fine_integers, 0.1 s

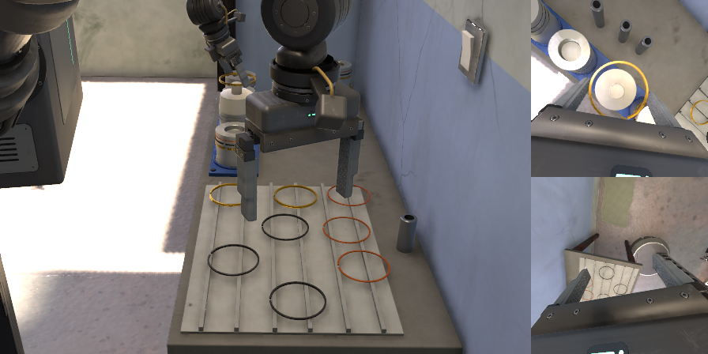R 418 -402 375, 0 0 -100, -97 -26 0, 110. L 491 565 189, 40 12 -91, 30 -95 0, 99. Base. Camera 270 -943 700, 17 86 -47, 98 -19 2
41758,-40166,37524,24946,-19080,29,11000,49074,56481,18908,-29736,-4652,-6511,9922,0,0,0

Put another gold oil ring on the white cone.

41778,-40179,37501,24945,-19079,17,11000,49173,56757,17313,-29712,-4693,-6567,9753,-3,0,0
